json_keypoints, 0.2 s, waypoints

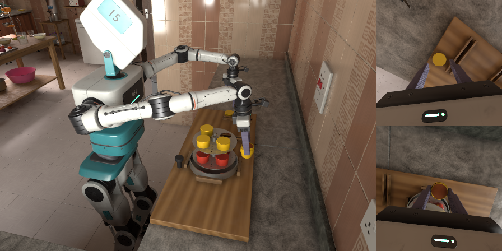R 655 -51 165, 18 1 -98, 3 -100 0, 54. L 528 482 106, 0 0 -100, 66 -75 0, 69. Base. Camera 652 -1007 832, -22 83 -51, 97 24 -1
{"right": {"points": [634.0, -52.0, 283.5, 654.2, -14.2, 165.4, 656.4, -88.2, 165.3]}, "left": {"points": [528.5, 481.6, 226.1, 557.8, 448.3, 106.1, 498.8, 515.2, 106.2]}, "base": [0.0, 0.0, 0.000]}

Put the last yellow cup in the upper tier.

{"right": {"points": [617.7, -40.0, 324.5, 637.7, -7.2, 206.4, 639.6, -71.2, 206.3]}, "left": {"points": [528.0, 481.3, 226.5, 557.4, 447.9, 106.4, 498.4, 514.9, 106.6]}, "base": [-0.1, 0.0, 0.000]}
